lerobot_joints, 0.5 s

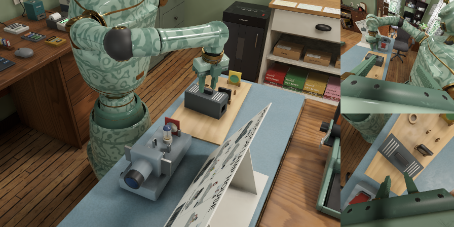R joints 120 30 -104 88 -100 102 -121, 548 -136 140, -10 9 -99, 60 80 1, 36. L joints 22 108 7 125 -17 68 -92, 368 194 356, -1 -95 -30, -100 0 3, 110. Torso joints 216. Base. Camera 896 -989 737, -40 68 -62, 87 50 -1
{"right_j1.pos": 119.9, "right_j2.pos": 30.1, "right_j3.pos": -104.0, "right_j4.pos": 87.5, "right_j5.pos": -99.8, "right_j6.pos": 101.6, "right_j7.pos": -120.5, "right_grip.pos": 33, "left_j1.pos": 22.3, "left_j2.pos": 107.9, "left_j3.pos": 7.5, "left_j4.pos": 125.3, "left_j5.pos": -17.5, "left_j6.pos": 67.5, "left_j7.pos": -91.7, "left_grip.pos": 100, "t1.pos": 215.6, "forward.pos": 0.0, "left.pos": 0.0, "turn_left.pos": 0.0}

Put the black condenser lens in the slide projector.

{"right_j1.pos": 119.4, "right_j2.pos": 14.5, "right_j3.pos": -105.4, "right_j4.pos": 79.0, "right_j5.pos": -101.8, "right_j6.pos": 98.2, "right_j7.pos": -147.8, "right_grip.pos": 33, "left_j1.pos": 22.3, "left_j2.pos": 107.9, "left_j3.pos": 7.5, "left_j4.pos": 125.3, "left_j5.pos": -17.5, "left_j6.pos": 67.5, "left_j7.pos": -91.8, "left_grip.pos": 100, "t1.pos": 215.6, "forward.pos": 0.0, "left.pos": 0.1, "turn_left.pos": 0.0}
